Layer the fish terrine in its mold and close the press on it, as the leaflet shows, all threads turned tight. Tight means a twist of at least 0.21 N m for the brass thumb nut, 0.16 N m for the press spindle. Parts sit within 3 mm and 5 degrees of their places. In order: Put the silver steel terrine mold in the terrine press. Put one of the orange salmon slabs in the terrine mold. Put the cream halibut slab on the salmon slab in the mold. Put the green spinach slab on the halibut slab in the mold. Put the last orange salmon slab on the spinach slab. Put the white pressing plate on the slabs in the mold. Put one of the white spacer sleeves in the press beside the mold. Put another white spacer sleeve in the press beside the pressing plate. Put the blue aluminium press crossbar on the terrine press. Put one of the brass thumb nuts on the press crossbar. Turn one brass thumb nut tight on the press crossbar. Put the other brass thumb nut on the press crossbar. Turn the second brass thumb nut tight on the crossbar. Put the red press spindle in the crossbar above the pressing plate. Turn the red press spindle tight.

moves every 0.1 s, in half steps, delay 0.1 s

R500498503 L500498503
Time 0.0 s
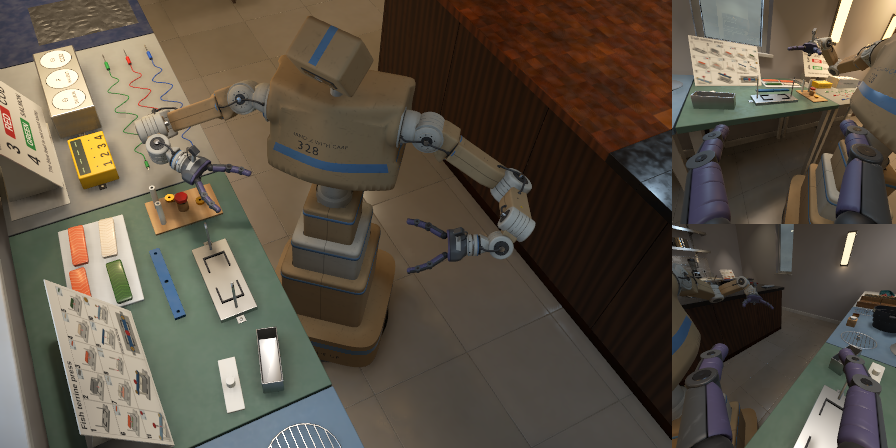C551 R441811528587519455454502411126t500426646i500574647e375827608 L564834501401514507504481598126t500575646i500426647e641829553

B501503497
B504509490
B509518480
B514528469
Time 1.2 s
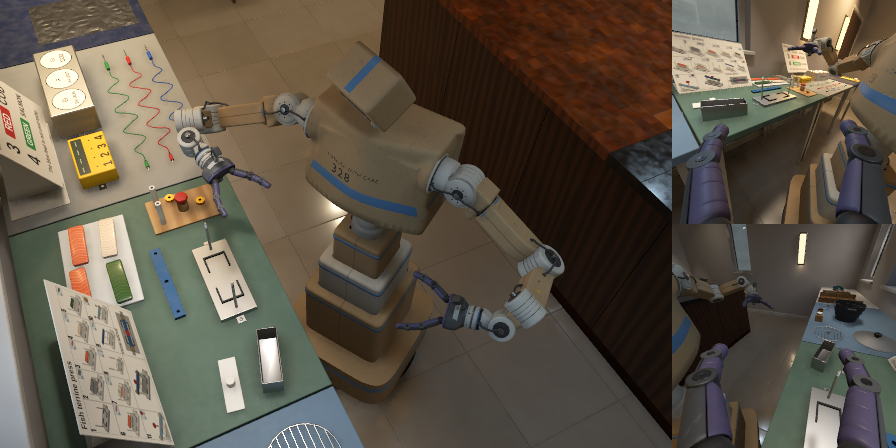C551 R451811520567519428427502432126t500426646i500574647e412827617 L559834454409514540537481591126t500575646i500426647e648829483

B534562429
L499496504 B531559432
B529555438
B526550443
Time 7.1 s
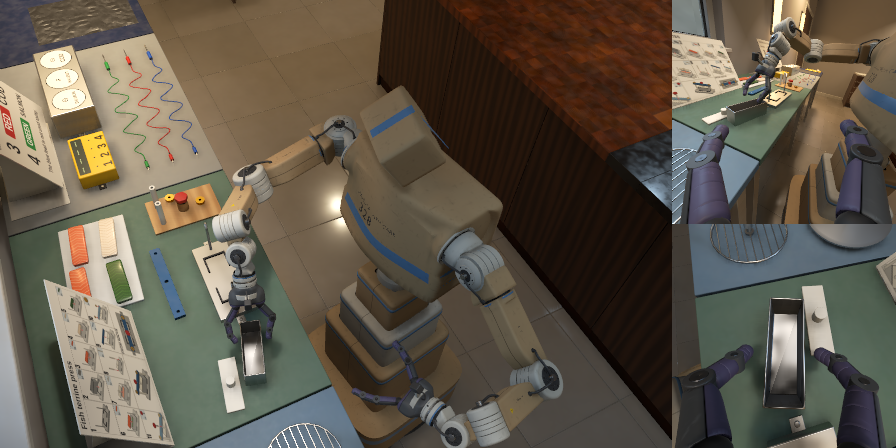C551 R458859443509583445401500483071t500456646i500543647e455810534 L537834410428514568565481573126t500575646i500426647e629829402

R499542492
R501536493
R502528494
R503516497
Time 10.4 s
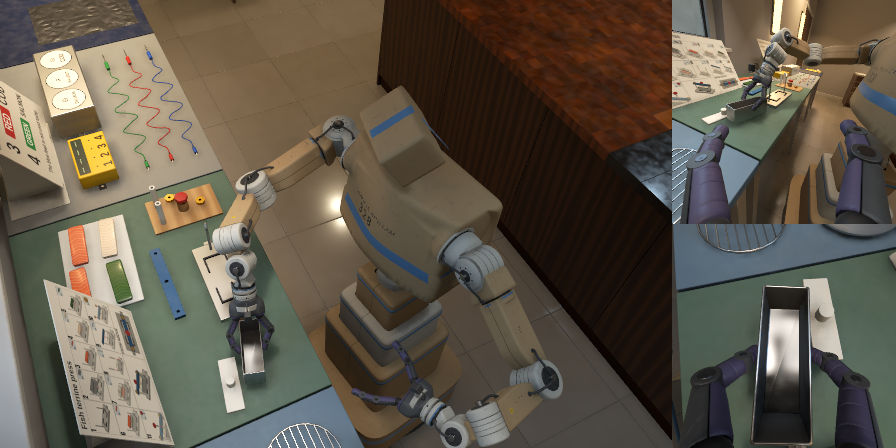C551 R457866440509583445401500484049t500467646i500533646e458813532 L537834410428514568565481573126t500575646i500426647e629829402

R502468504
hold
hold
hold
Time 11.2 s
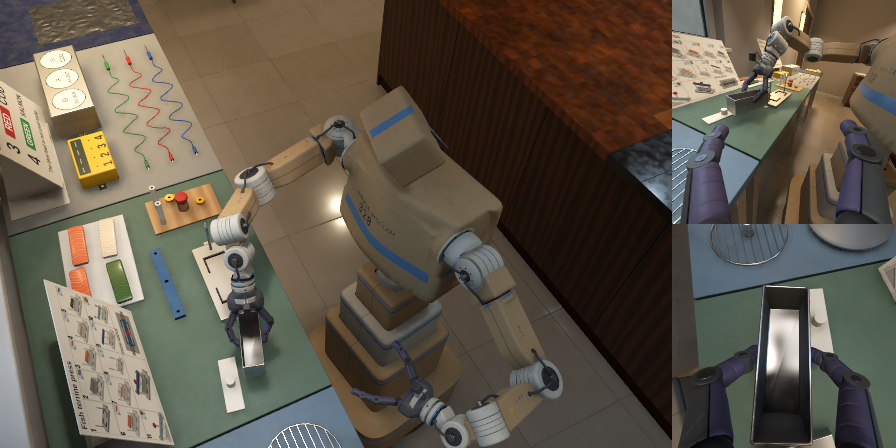C551 R458858441511584446402501482049t500467646i500533646e457807531 L537834410428514568565481573126t500575646i500426647e629829402

R516398540509486492500e504402501 Le497498497
R516390546511486493500e512392505
R519382548510484495500e522384505
R519386551511484493500e534384506
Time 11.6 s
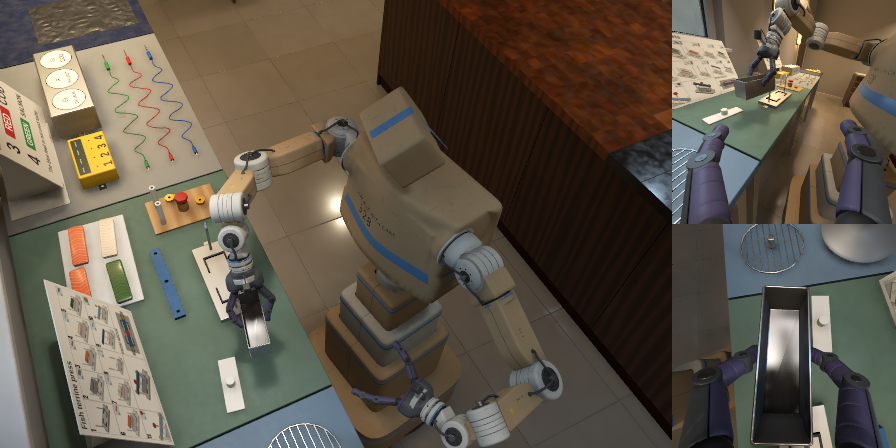C551 R460842447518585451404506474049t500467646i500533646e458790532 L537834410428514568565481573126t500575646i500426647e629829402

R521386549511486493500e550384503
R521390549511486496500e569392493
R521388549511486496500e587398488
R521390547510486495500e593412487
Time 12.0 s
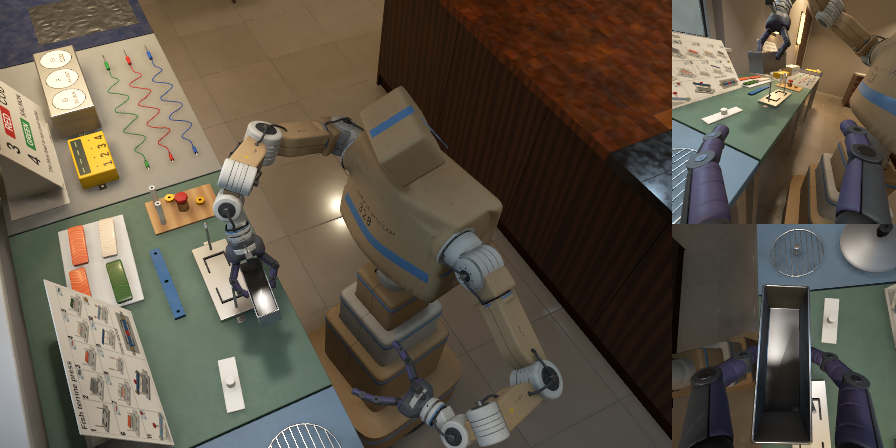C551 R465817457527588462408512463049t500467646i500533646e466767533 L537834410428514568566481573126t500575646i500426647e629829402

R519398545508486497500
R516410546508488497500
R513436537507492498500
R508462528506494500500
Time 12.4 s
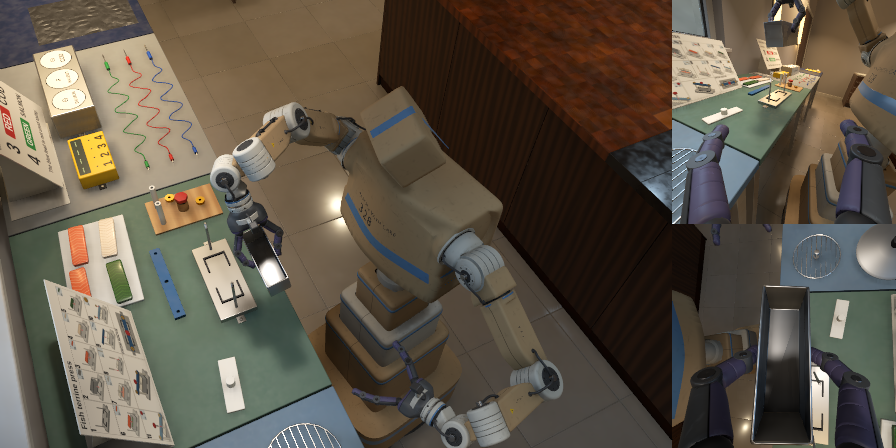C551 R469797466533590470412517456049t500467646i500533646e481752533 L537834410428514568566481573126t500575646i500426647e629829402

R505482515
R503492508
hold
hold
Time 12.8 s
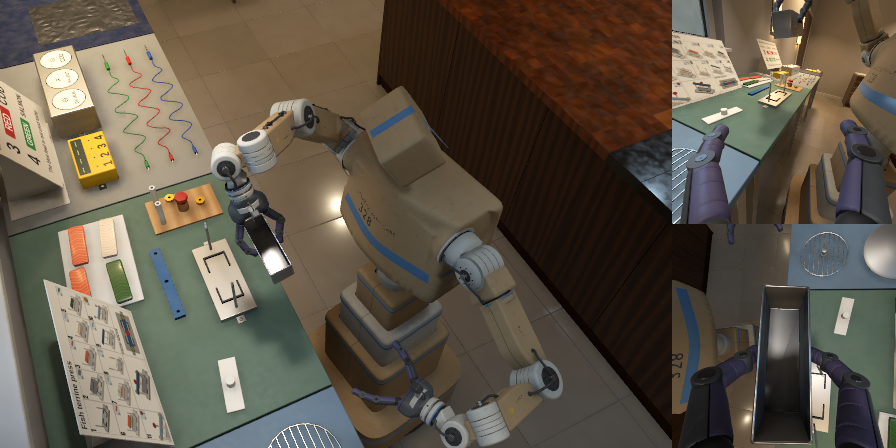C551 R470792469533590473413518454049t500467646i500533646e484750534 L537834410428514568566481573126t500575646i500426647e629829402

hold
hold
R502498507
hold
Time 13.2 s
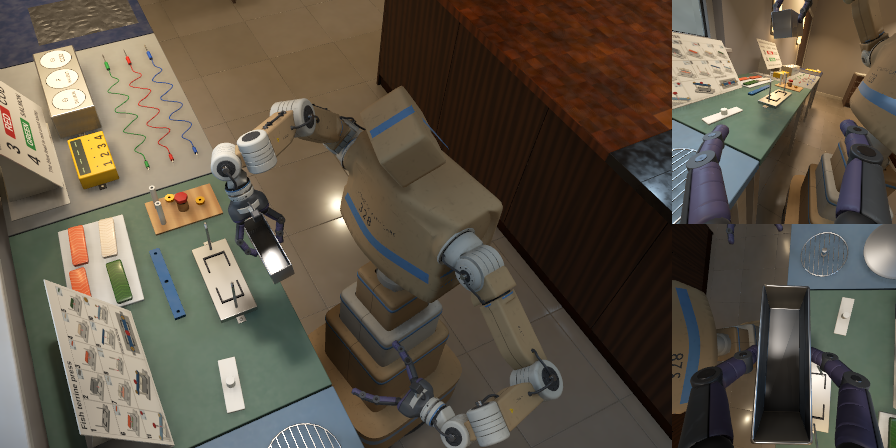C551 R470792469533590473413518454049t500467646i500533646e484750534 L537834410428514568565481573126t500575646i500426647e629829402

hold
hold
B500496500
B498484499
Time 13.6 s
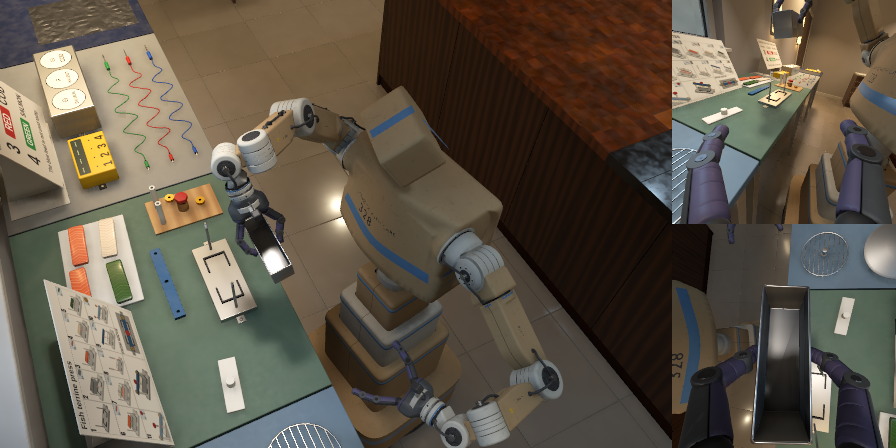C551 R470792469534590473413518454049t500467646i500533646e484749534 L537834410428514568565481573126t500575646i500426647e629829402

B495468498
B493455498
B492449498
B492450497
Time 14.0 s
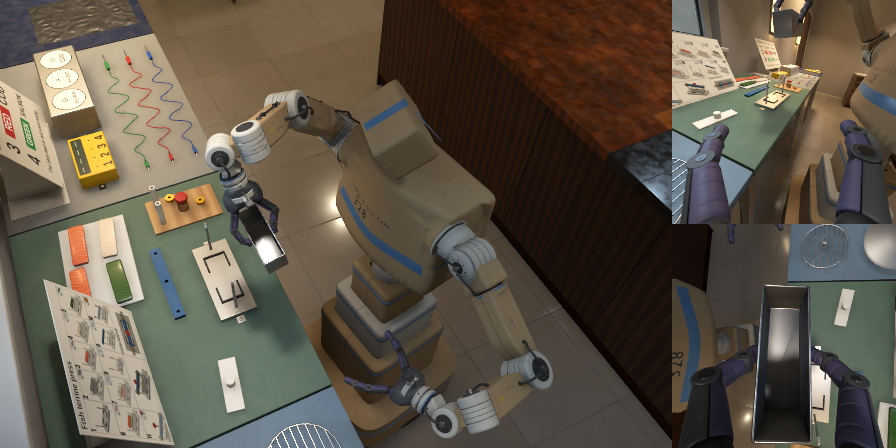C551 R464792479533590473413518454049t500467646i500533646e478749545 L531834420428514568566481573126t500575646i500426647e623830411

B493458497
B496473498
R507498495500500500500
hold
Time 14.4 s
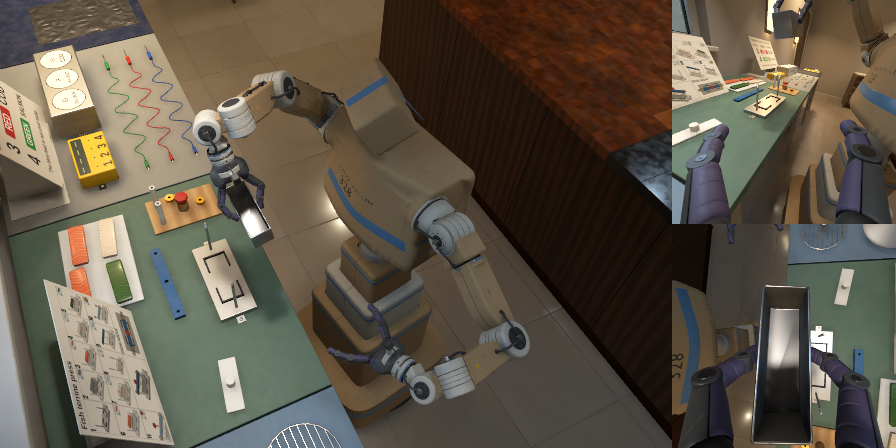C551 R456792496533590472413518455049t500467646i500533646e471750560 L522834437429514569566481572126t500575646i500426647e614829426

hold
hold
hold
hold
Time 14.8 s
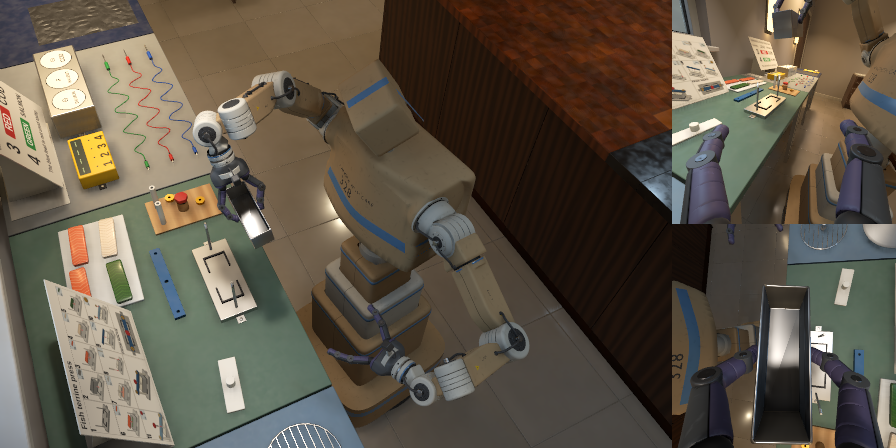C551 R456792495533590472413518455049t500467646i500533646e471750561 L523834435429513569566481572126t500575646i500426647e614829426

hold
hold
R488500508493500502500
R473508513489502504500
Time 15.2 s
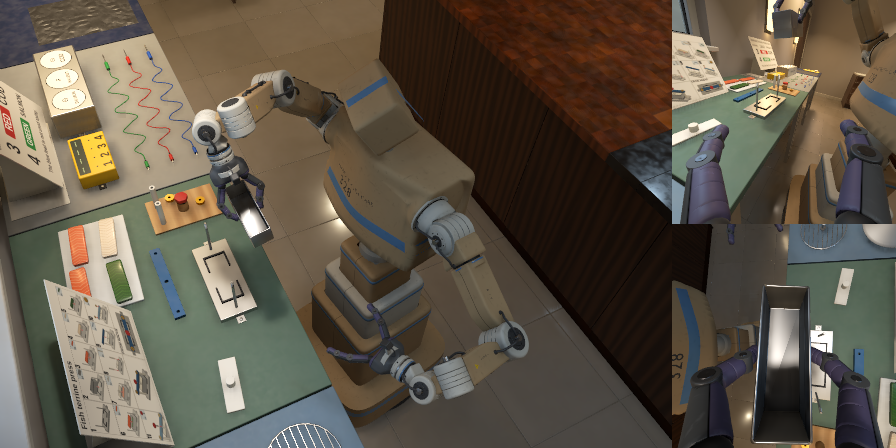C551 R456792495533590472413518455049t500467646i500533646e471749561 L523834436429514569566481572126t500575646i500426647e614829426

R453532521485504505500e438516539
R445558521485504505500e409536557
R439582524485502505500
R442594521485502505500
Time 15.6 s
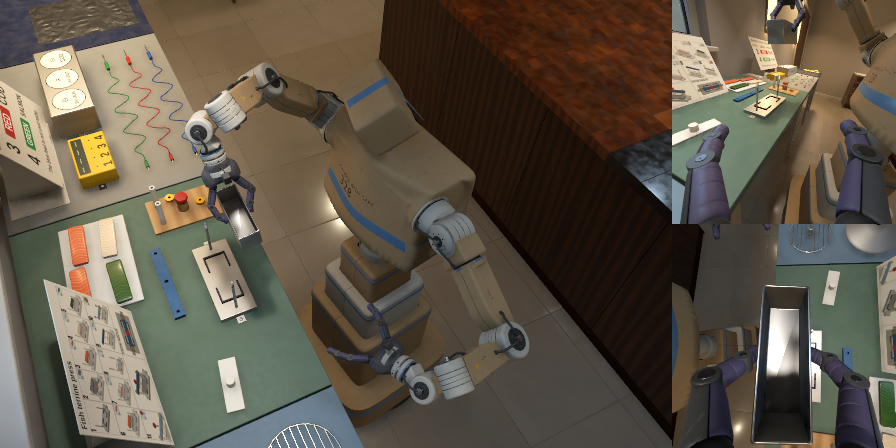C551 R447799497530588463411511455049t500467646i500533646e458753569 L523834436429514569566481572126t500575646i500426647e614829426

R450600518486502507500
R460604516488502505500
R468612512489502504500
R472614511492502503500
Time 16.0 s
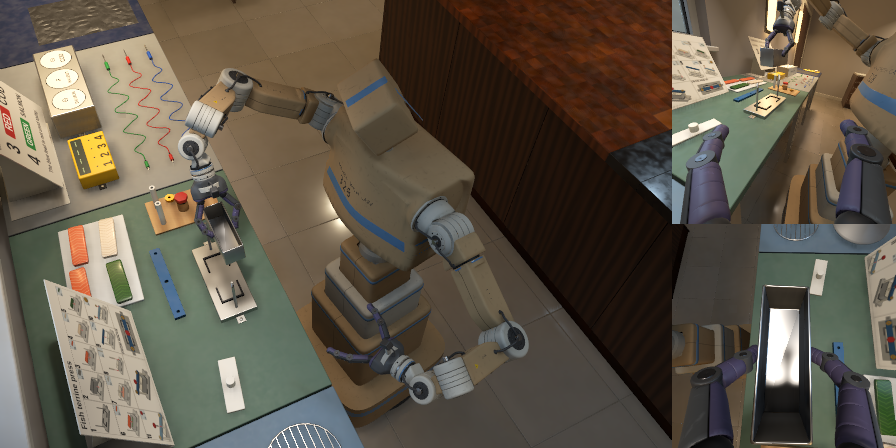C551 R437817500526586456411504455049t500467646i500533646e440769583 L522834436429514569566481572126t500575646i500426647e614829426

R479614509493500502500e471570525
R485616508496500502500
R491608508
R495592506497500500500
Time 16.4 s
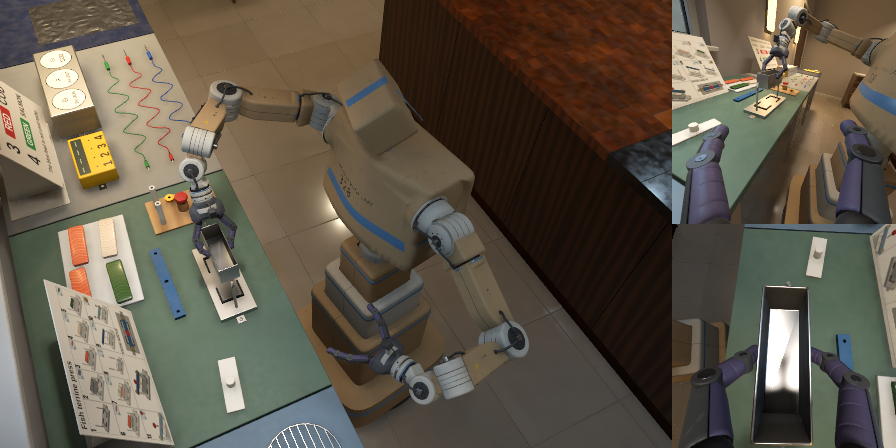C551 R431844501524584451410500456049t500467646i500533646e432785589 L523834436429514569566481572126t500575646i500426647e614829426

R499566504
R502542504
R502516504
R502504504
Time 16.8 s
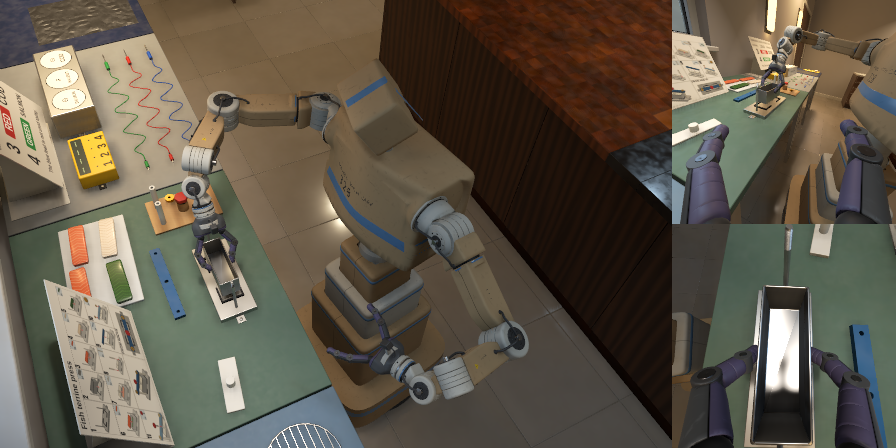C551 R430859502524583450410500456049t500467646i500533646e431794590 L523834436429514569566481572126t500575646i500426647e614829426

hold
hold
hold
hold
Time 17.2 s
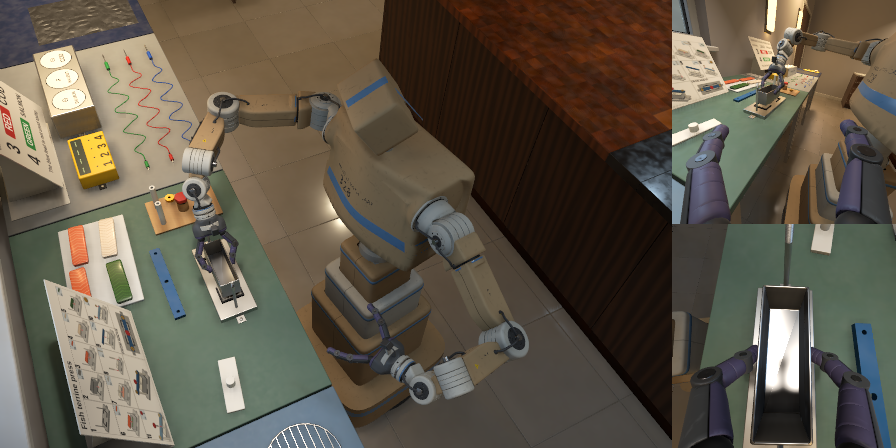C551 R430860502524583450410499456049t500467646i500533646e431795590 L523834436429514569566481572126t500575646i500426647e614829426

R500494503
hold
R500494503
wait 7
R503498505496500505500
R505502507492500509500
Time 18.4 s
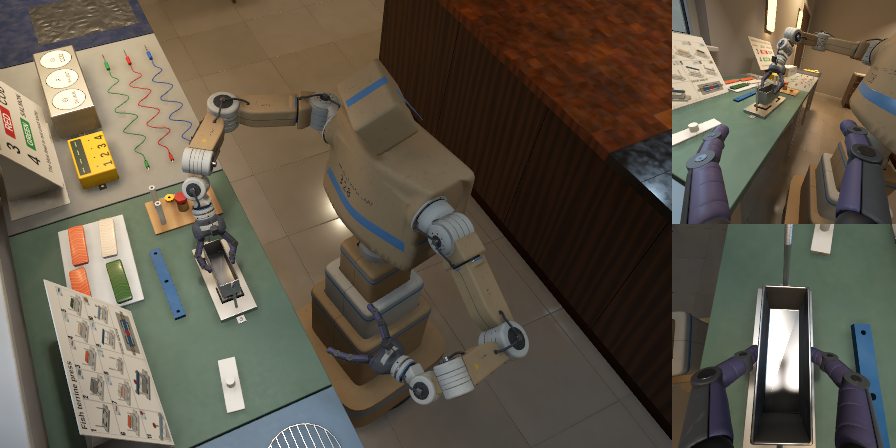C551 R430860502524583450410500456049t500467646i500533646e431795590 L523834436429514569566481572126t500575646i500426647e614829426

R503504508491500511500
R503504508491500508500
R503506505
R502508504
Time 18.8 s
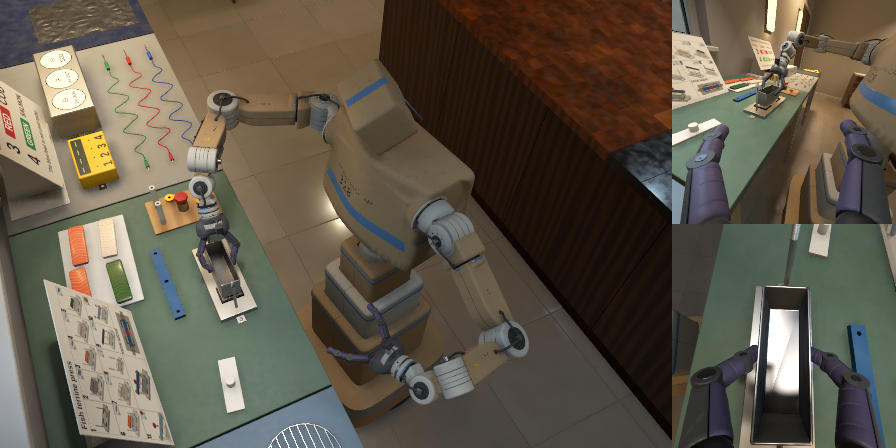C551 R431862502519581445410491457049t500467646i500533646e430797594 L523834436429514569566481572126t500575646i500426647e614829426

R500506503
R502502504
R502498507
R503496508
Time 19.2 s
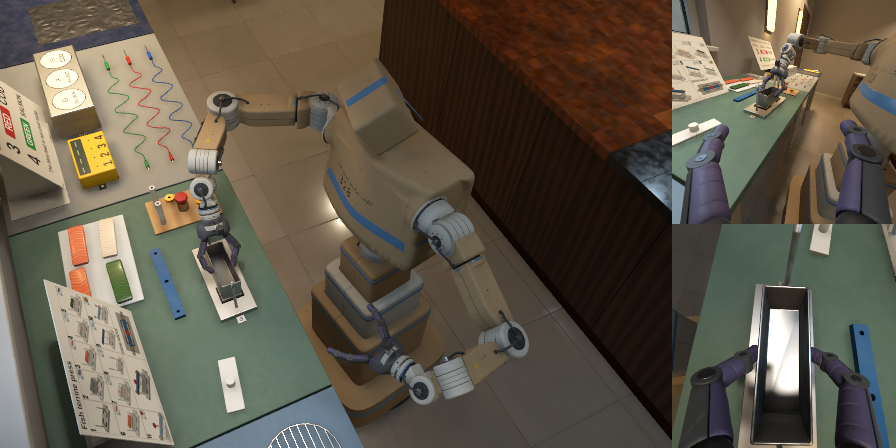C551 R431863502519581445410491456049t500467646i500533646e430798595 L523834436429514569566481572126t500575646i500426647e614829426

R503496508
R502496507501500498500
R500498503505500497500
R499500502508500494500
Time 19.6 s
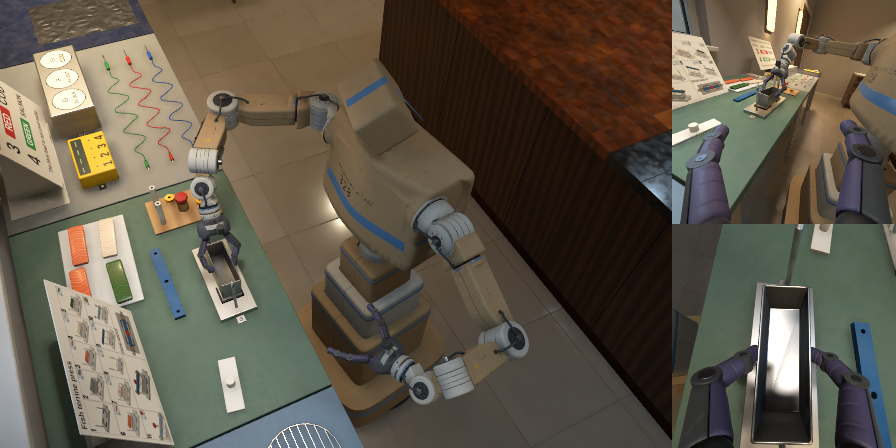C551 R431864503519581445410492457049t500467646i500533646e430798596 L523834436429514569566481572126t500575646i500426647e614829426

R498502499509500492500
R497502497508500491500
R498500499
R498498499
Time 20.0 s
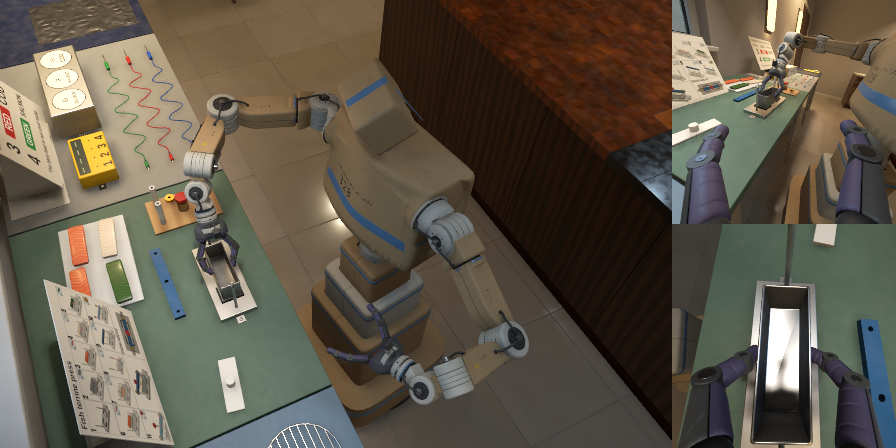C551 R430865502523583450410499456049t500467646i500533646e430798591 L523834436429514569566481572126t500575646i500426647e614829426

hold
R500498503
hold
R500500503
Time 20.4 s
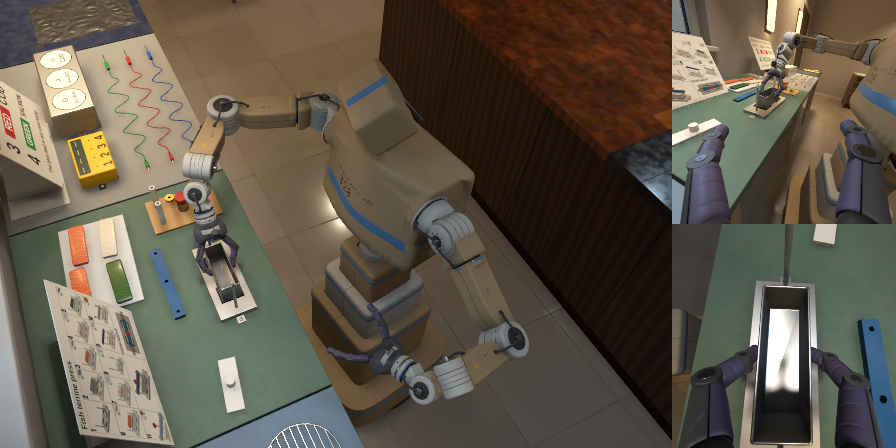C551 R430865502524583450410499456049t500467646i500533646e430798590 L523834436429514569566481572126t500575646i500426647e614829426

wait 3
R502498504t500513497i500480495
Rt500501500i500499500
Rt500498500i500502500
Rt500496500i500503500
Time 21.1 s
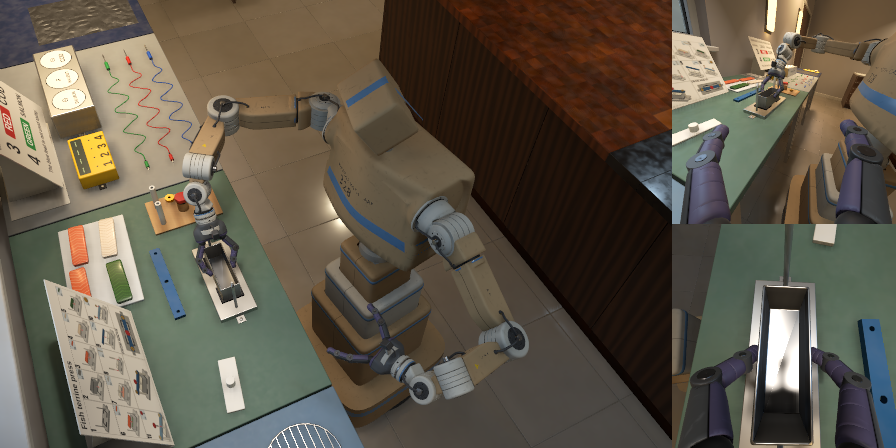C551 R430865502524583450410499456052t500466646i500534647e430798590 L523834436429514569566481572126t500575646i500426647e614829426

Rt500491500i500509500
Rt500491500i500509500
Rt500495500i500506500
Ri500502500
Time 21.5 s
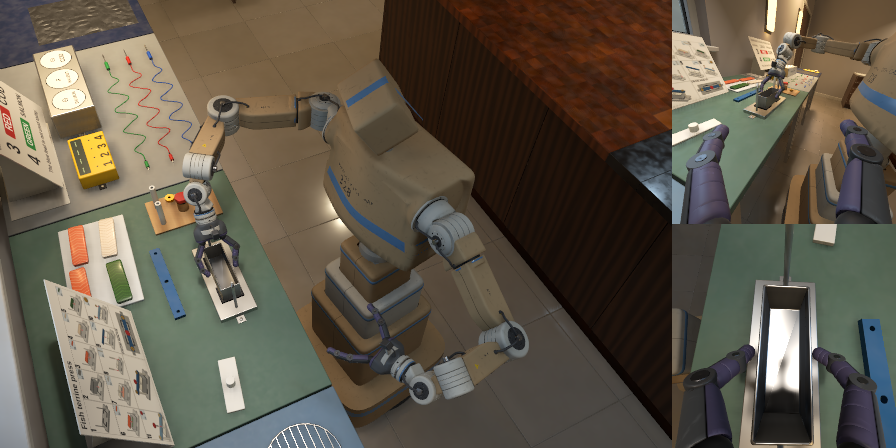C551 R430865502524583450410499456067t500458646i500542647e430798590 L523834436429514569566481572126t500575646i500426647e614829426

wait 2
R500488506
R498476509
R495460515e502474507
R494454516e501470508
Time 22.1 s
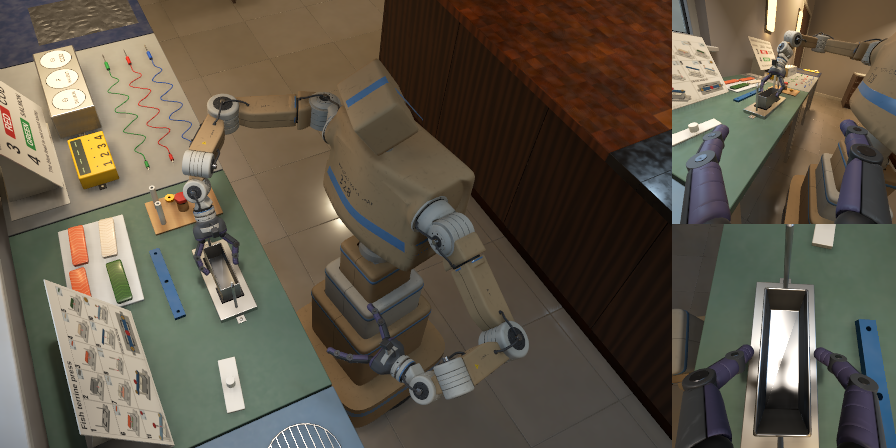C551 R430863502524583450410499456070t500456646i500543647e430797590 L523834436429514569566481572126t500575646i500426647e614829426

R494458516e502474507
R498470511
R499482507
hold
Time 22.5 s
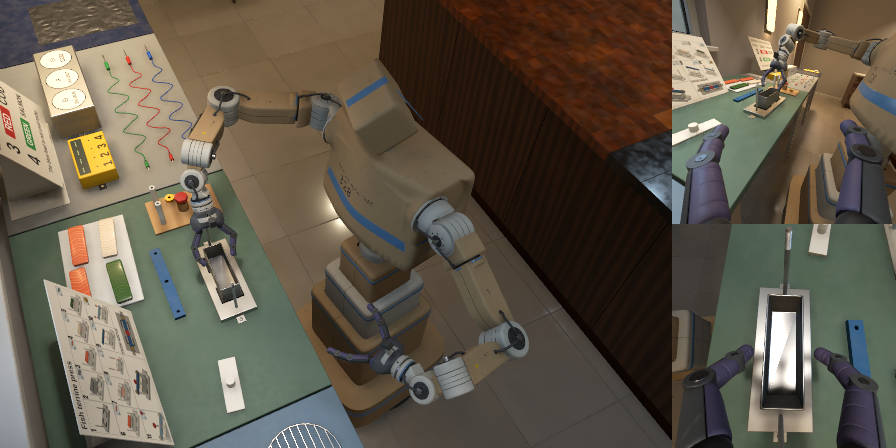C551 R429855505523583450410499456070t500456646i500543647e431792593 L523834436429514569566481572126t500575646i500426647e614829426

hold
hold
R500496503 L502494504
R500490503e499500492 L502488504e496492499
R500480503e501498490 L502478504e496482499
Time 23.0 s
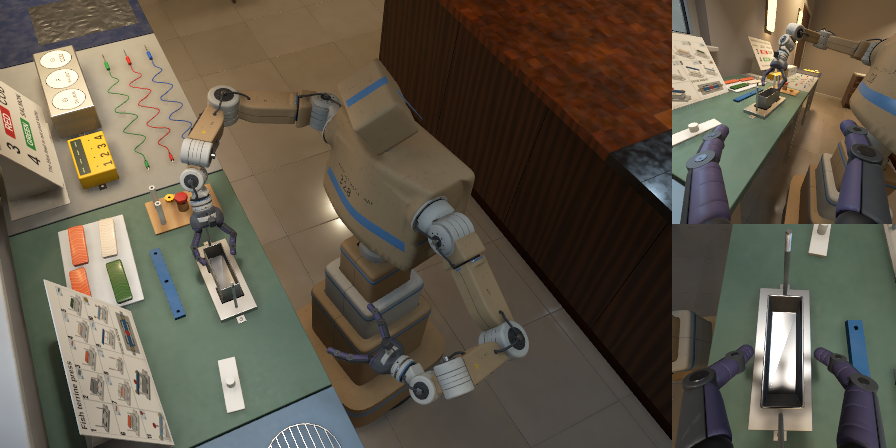C551 R429855505524583450410499456070t500456646i500543647e431791593 L523834436429514569566481572126t500575646i500426647e614829426

R503468503e501490490 L502468504e496472499
R502460504e501482490 L500460506e494464498
R502452504e502472489 L500452506e494458498
R500446503e502464489 L502444504e494454498
